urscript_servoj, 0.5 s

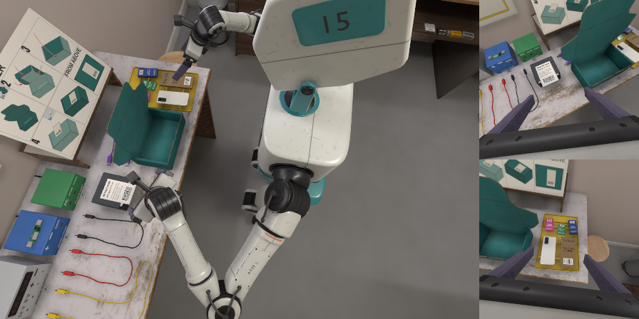R joints 52 45 -33 126 -129 108 48, 503 -236 1013, 56 2 -83, 4 -100 0, 128. L joints 42 64 -23 129 -110 89 30, 470 274 1008, 53 -17 -83, -31 -95 0, 128. Torso joints 349. Base. Camera 155 373 1792, 5 -32 -94, -98 -20 2
servoj([0.9158, 0.7791, -0.5702, 2.1946, -2.2433, 1.8798, 0.8420]) # right
rq_move(0) # right
servoj([0.7366, 1.1256, -0.4078, 2.2541, -1.9225, 1.5597, 0.5255]) # left
rq_move(0) # left
set_torso([0.349])
set_base([0.000, 0.000, 0.0000])

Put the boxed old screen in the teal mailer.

servoj([0.7301, 0.9239, -0.6356, 2.1185, -2.3439, 1.5177, 0.7491]) # right
rq_move(91) # right
servoj([0.7336, 1.1279, -0.4065, 2.2562, -1.9223, 1.5573, 0.5259]) # left
set_base([0.000, 0.000, -0.0002])
